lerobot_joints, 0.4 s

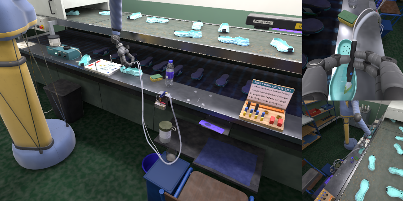R joints 21 86 -72 100 -70 -39 -38, 234 -867 836, -33 -53 -78, -86 51 2, 6, tips 0 -16 159, 15 13 160, -15 12 159. Torso joints 914. Base. Camera -1419 -1101 1562, 83 3 -55, 4 -100 1
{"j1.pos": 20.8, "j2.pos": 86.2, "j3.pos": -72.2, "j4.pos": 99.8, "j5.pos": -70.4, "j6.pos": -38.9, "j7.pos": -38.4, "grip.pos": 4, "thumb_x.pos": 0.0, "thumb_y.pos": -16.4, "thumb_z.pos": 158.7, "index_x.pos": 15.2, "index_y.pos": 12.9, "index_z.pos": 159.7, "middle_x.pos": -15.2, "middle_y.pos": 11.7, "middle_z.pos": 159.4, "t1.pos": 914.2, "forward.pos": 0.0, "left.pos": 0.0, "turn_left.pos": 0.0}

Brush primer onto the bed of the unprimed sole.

{"j1.pos": 21.1, "j2.pos": 85.9, "j3.pos": -71.9, "j4.pos": 100.4, "j5.pos": -72.0, "j6.pos": -39.3, "j7.pos": -37.4, "grip.pos": 0, "thumb_x.pos": 0.0, "thumb_y.pos": 1.6, "thumb_z.pos": 146.8, "index_x.pos": 15.2, "index_y.pos": -3.3, "index_z.pos": 149.6, "middle_x.pos": -15.2, "middle_y.pos": -2.2, "middle_z.pos": 152.3, "t1.pos": 914.2, "forward.pos": 0.1, "left.pos": 0.2, "turn_left.pos": 0.0}
